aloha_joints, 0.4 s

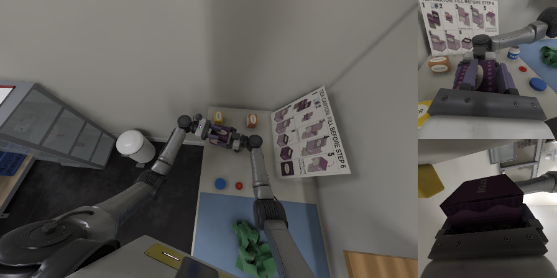R joints 28 -3 -20 53 92 -73 83, 540 61 91, -2 99 -13, -100 -2 0, 85. L joints 19 6 -5 74 97 -86 -96, 519 83 150, 2 -100 1, -99 -2 -14, 36. Torso joints 433. Head 20 66. Camera 216 20 779, 38 14 -92, 34 -94 0
[0.326, 0.097, -0.080, 1.287, 1.695, -1.499, -1.680, 0.39, 0.491, -0.053, -0.346, 0.926, 1.607, -1.268, 1.443, 0.90, 0.433, 0.343, 1.157]

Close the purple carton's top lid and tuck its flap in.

[0.319, 0.096, -0.079, 1.281, 1.696, -1.501, -1.693, 0.38, 0.491, -0.053, -0.345, 0.927, 1.610, -1.270, 1.438, 0.87, 0.433, 0.343, 1.157]
